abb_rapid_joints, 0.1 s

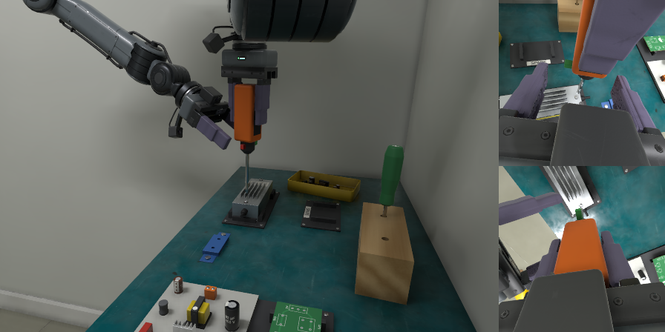R joints -10 21 -62 124 1 -101 37, 156 -16 222, 0 1 -100, 44 -90 0, 46. L joints -40 32 -33 113 -16 -5 -9, 148 15 177, 38 -78 -50, -90 -44 1, 80. Torso joints 672. Base. Camera -185 -580 326, 50 81 -30, 86 -52 2
T_ROB_R: MoveAbsJ [-10.3,20.8,-62.0,124.3,1.3,-100.8,36.7], vmax, fine, tool0;
T_ROB_R: g_MoveTo 46.2;
T_ROB_L: MoveAbsJ [-39.7,31.8,-33.4,112.5,-16.5,-4.8,-8.9], vmax, fine, tool0;
T_ROB_L: g_MoveTo 79.7;
Set_torso [672.1];
Set_base [0.0,0.0,0.0];

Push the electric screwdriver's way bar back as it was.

T_ROB_R: MoveAbsJ [-10.3,20.8,-62.0,124.4,1.3,-101.0,36.7], vmax, fine, tool0;
T_ROB_R: g_MoveTo 36.3;
T_ROB_L: MoveAbsJ [-44.2,34.9,-30.4,116.1,-16.8,-3.3,-8.5], vmax, fine, tool0;
Set_base [0.0,0.1,0.0];
